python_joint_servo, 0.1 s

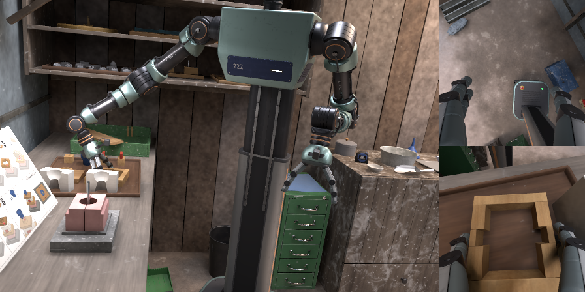R joints -3 48 39 75 -87 -73, 202 -563 831, -22 48 -85, 91 42 0, 126, tips 0 -77 144, 12 76 146, -12 77 145. L joints -41 8 142 4 -84 97, 270 250 977, 30 0 -95, 0 -100 0, 126, tips 0 75 145, 12 -74 147, -12 -74 147. Torso joints 880. Base. Camera 1341 369 1377, -90 -36 -26, -39 91 10
right.servo_j([-0.058, 0.846, 0.683, 1.303, -1.515, -1.265])
right.gripper.move(0.126)
right.move_thumb(0.000, -0.077, 0.144)
right.move_index(0.012, 0.076, 0.146)
right.move_middle(-0.012, 0.077, 0.145)
left.servo_j([-0.710, 0.144, 2.481, 0.075, -1.463, 1.685])
left.gripper.move(0.126)
left.move_thumb(0.000, 0.075, 0.145)
left.move_index(0.012, -0.074, 0.147)
left.move_middle(-0.012, -0.074, 0.147)
torso.move(0.880)
base.move(0.000, 0.000, 0.000)

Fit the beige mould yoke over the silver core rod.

right.servo_j([-0.057, 0.846, 0.682, 1.301, -1.515, -1.264])
right.gripper.move(0.113)
right.move_thumb(0.000, -0.059, 0.149)
right.move_index(0.012, 0.061, 0.150)
right.move_middle(-0.012, 0.064, 0.150)
left.servo_j([-0.710, 0.145, 2.481, 0.076, -1.463, 1.686])
